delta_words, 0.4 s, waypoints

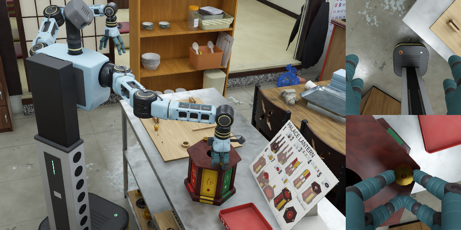R 222 916 1164, 0 100 0, 6 0 -100, 18, tips 19 -16 130, 19 18 131, -19 4 126, -19 -5 126. L -303 772 1970, 0 100 0, 87 0 -49, 112, tips 19 66 131, 19 -66 131, -19 -66 131, -19 66 131. Base. Camera 1126, 2 52 86, 100 -5 0

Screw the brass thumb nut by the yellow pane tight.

R right 7 away 14 cw 51 close 14t500534479i500451460m500466470r500534470 L right 0 tipaway 0 B500500500
